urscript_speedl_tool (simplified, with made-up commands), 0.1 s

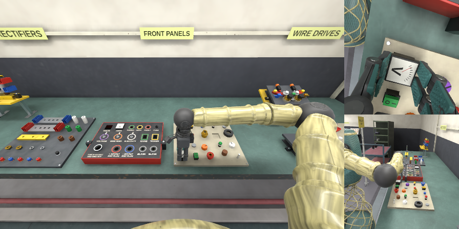R 49 577 421, 1 100 0, 0 0 100, 47. Base. Head -12 38. Camera 1432, 0 61 79, 100 0 0

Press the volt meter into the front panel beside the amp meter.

speedl(in_tool([0.000, 0.000, 0.000, -0.04, 0.00, -0.01]), a=5)
rq_move(170)
set_base([0.000, 0.000, 0.00])
set_head([0.00, 0.00])
